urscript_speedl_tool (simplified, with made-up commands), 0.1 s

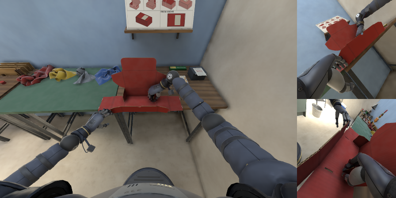R 37 540 466, 0 100 2, -100 0 2, 0, tips 16 38 123, 20 54 124, 5 50 124, -12 49 121, -25 51 109. L -249 559 324, 32 76 57, -38 65 -66, 57, tips 15 -11 125, 21 -83 125, 4 -83 125, -13 -84 122, -28 -85 109. Base. Head 1 49. Camera 1426, 0 75 66, 100 0 0

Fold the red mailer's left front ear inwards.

right: speedl(in_tool([0.000, 0.000, 0.000, 0.00, 0.00, 0.00]), a=5)
right: rq_move(255)
right: set_thumb([0.000, 0.000, 0.000])
right: set_index([0.000, 0.000, 0.000])
right: set_middle([0.000, 0.000, 0.000])
right: set_ring([0.000, 0.000, 0.000])
right: set_little([0.000, 0.000, 0.000])
left: speedl(in_tool([-0.044, -0.093, 0.066, -0.01, 0.05, 0.08]), a=5)
left: rq_move(103)
left: set_thumb([0.000, 0.000, 0.000])
left: set_index([0.000, 0.000, 0.000])
left: set_middle([0.000, 0.000, 0.000])
left: set_ring([0.000, 0.000, 0.000])
left: set_little([0.000, 0.000, 0.000])
set_base([0.000, 0.000, 0.00])
set_head([0.00, 0.00])
